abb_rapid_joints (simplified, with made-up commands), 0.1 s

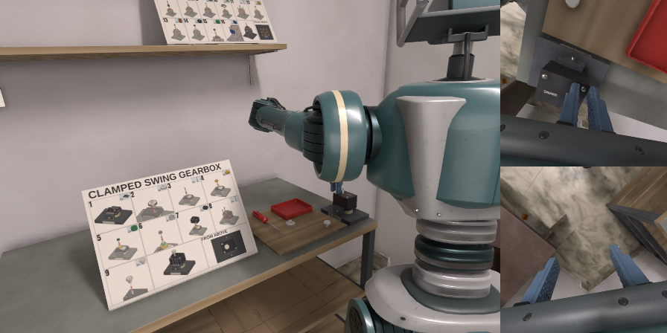R joints 118 53 -125 119 -81 72 -121, 392 -230 178, -1 0 -100, -2 100 0, 70. L joints 93 27 -110 90 -88 71 -164, 485 105 103, 1 0 -100, 73 68 1, 13. Torso joints 480. Base. Camera -549 346 530, 95 6 -30, 5 -100 -6
T_ROB_R: MoveAbsJ [117.7,53.2,-124.9,119.3,-80.9,71.9,-121.4], v10, fine, tool0;
T_ROB_R: g_MoveTo 70.0;
T_ROB_L: MoveAbsJ [93.1,26.5,-109.6,90.4,-87.7,71.4,-163.9], v10, fine, tool0;
T_ROB_L: g_MoveTo 13.0;
Set_torso [479.5];
Set_base [0.0,0.0,0.0];

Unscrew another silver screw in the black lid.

T_ROB_L: MoveAbsJ [92.9,26.6,-109.5,90.5,-87.9,71.3,-168.1], v10, fine, tool0;
Set_base [-0.2,0.1,0.0];
